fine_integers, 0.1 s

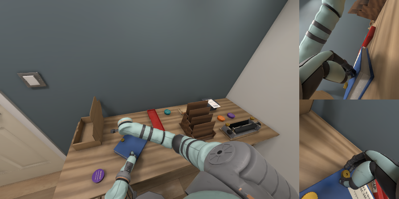R 511 -212 45, 1 -1 -100, 79 -61 2, 23, tips 13 21 104, 20 56 105, 4 57 106. L 354 -143 40, 63 -29 -72, -33 73 -59, 0, tips 11 -40 102, 18 -43 106, 3 -42 106. Base. Camera 108 -53 644, 62 -49 -61, -59 -81 5
51128,-21190,4549,28069,13759,77,2269,1270,2127,10433,2010,5612,10512,445,5700,10573,35353,-14296,3965,-7165,23754,-6674,0,1063,-3952,10238,1810,-4263,10555,293,-4188,10648,0,0,0

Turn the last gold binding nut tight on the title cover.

51052,-21262,4382,24362,19809,-122,2888,1200,1779,10433,2007,5906,10514,545,6000,10473,35402,-14215,3527,-7182,23799,-6577,0,1297,-4080,10232,1731,-3528,10314,384,-3696,10375,-14,-7,-2
